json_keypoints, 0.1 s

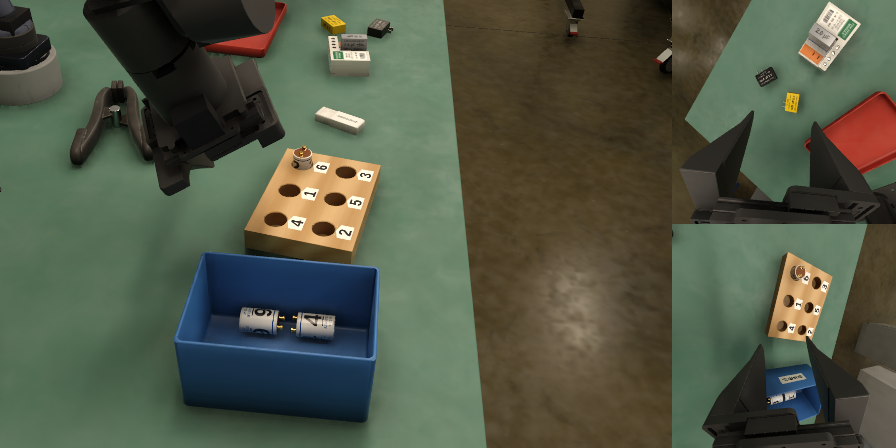R 365 -214 119, 34 27 -90, 80 41 43, 55. L 346 301 109, 33 -1 -95, -76 -60 -26, 75. Camera 548 -730 485, -12 75 -65, 98 20 5
{"right": {"points": [324.6, -246.8, 226.9, 335.3, -229.6, 102.8, 395.5, -198.6, 134.9]}, "left": {"points": [307.2, 301.8, 222.4, 310.3, 272.3, 96.8, 382.5, 329.1, 121.2]}}

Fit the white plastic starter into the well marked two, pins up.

{"right": {"points": [330.8, -223.2, 224.4, 345.9, -215.5, 99.9, 395.9, -169.3, 131.4]}}
